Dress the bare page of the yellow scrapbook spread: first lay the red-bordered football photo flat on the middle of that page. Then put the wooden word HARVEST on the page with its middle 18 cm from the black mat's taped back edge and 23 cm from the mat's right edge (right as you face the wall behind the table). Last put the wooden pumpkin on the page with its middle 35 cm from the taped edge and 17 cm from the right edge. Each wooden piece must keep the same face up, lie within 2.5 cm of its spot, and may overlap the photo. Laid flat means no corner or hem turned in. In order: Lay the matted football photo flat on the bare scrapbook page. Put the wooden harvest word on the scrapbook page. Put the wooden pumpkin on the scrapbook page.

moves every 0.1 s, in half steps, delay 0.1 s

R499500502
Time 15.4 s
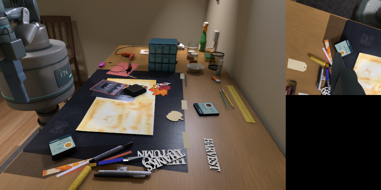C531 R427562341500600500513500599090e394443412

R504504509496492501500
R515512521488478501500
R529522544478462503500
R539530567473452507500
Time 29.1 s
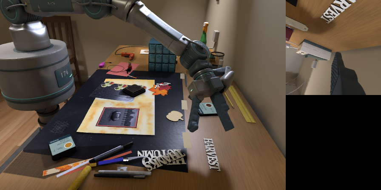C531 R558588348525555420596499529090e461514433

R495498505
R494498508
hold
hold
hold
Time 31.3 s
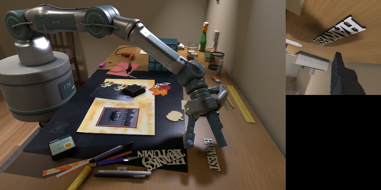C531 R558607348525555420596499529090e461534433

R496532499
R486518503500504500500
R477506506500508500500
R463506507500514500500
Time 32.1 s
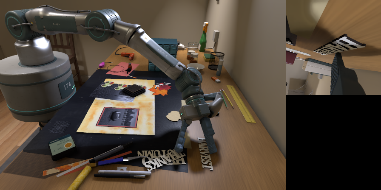C531 R549612348513555417599499515090e462534434

R451506508500524502500
R461506508500518502500
R471506507502512501500
R481506505
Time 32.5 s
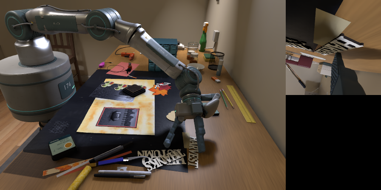C531 R542612350502555416600499501090e462533435

R488506503500504502500
hold
hold
R490500502
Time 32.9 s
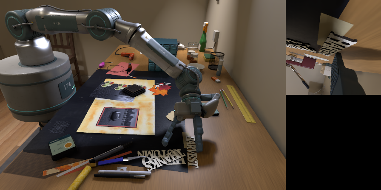C531 R541612350500555416600499499090e462533435

R490492502500500502480
R488486503
R486486503500500500460
R486488503
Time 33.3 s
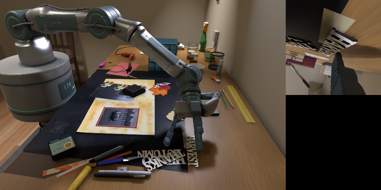C531 R541610350500555416600499499061e462529435

R484490504500502502486
R484496504
R486504503500502502494
R492502502
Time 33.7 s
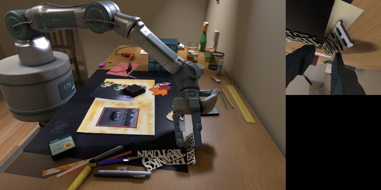C531 R539608350499555416600499499032e461527435

R493502504500500500496
R491502504
R489504505500500500496
R490504502
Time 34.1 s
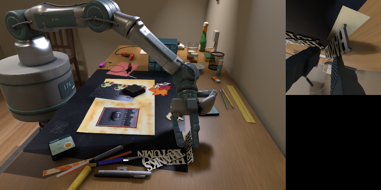C531 R537609350499555417600499499023e461525435

R490506502
R490508502
R491506504
hold
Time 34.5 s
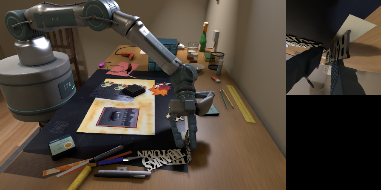C531 R536610351499555417600499499022e461525434

R497500503500500500497
hold
R498500500500500500478
hold
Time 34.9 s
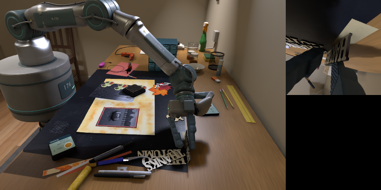C531 R536610351499555417600499499019e461524434

hold
hold
R497498503
R497492503
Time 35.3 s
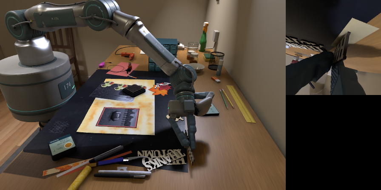C531 R536610351499555417600499499002e461524434

R497480503
R493466504
R493468504
R494482501
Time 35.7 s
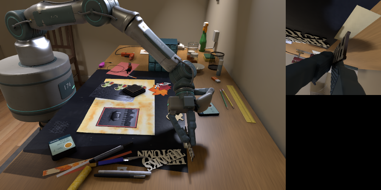C531 R535605351500555417600499499002e460519435

hold
hold
R497500503
hold
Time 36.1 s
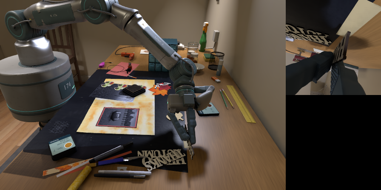C531 R535604351499555417600499499002e460519435

hold
R487496514
R474494529500500502500
R457488550501500506500
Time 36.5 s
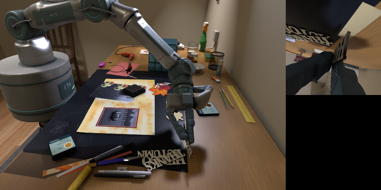C531 R532604353499555417600499499002e459515436

R440488566503502512500
R429488577504504516500
R422492583504506517500
R418496586503506520500
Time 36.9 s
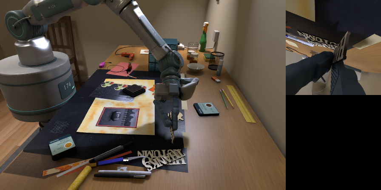C531 R519602368493557418600509498002e457501443

R418500586503504520500
R420508586504504517500
R422514583504506516500
R428524576503506512500
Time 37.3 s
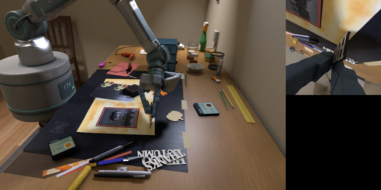C531 R505602383486557419598519497002e455494449

R440532564502504508500
R459534543
R477530524
R490518509
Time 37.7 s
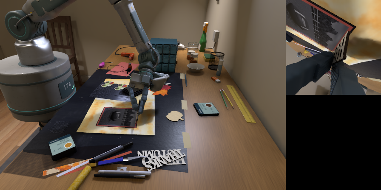C531 R494609395482557420597524495002e456492456

R495508503500500502500
hold
hold
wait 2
R500502500
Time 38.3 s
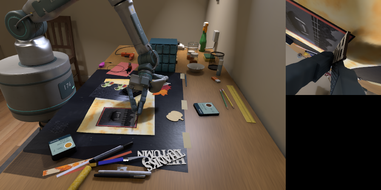C531 R493610395481557420597525495002e456493456

R500502498
hold
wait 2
R500500500500500500519
hold
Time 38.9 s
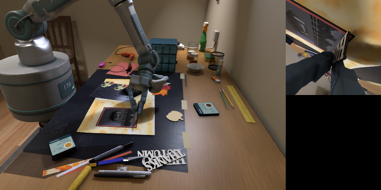C531 R494610395481557420597525495002e456493456

hold
hold
R499502502500500498510
R504502501
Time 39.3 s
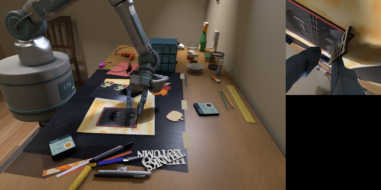C531 R494610394481557420597525495029e456493456

R511502501500500500510
R515504501
R516504500500500500509
R518504498
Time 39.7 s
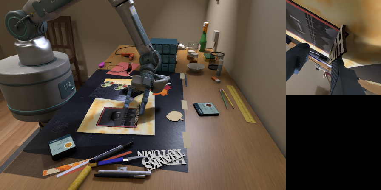C531 R496610395481557420597524495050e457495456

R520502499500500500510
R520500499
R522492499500498500510
R520482499
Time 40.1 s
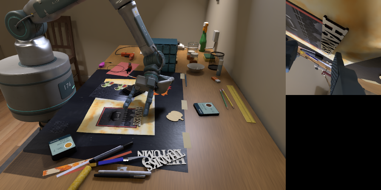C531 R501610394481557420597525495069e458497456

R518474500500500498500
R512482499
hold
R498500500
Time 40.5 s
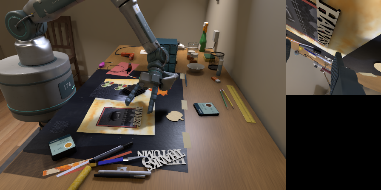C531 R504606394482557420597524495075e458496456

hold
hold
R500500500500498502500
R500498500501494506500
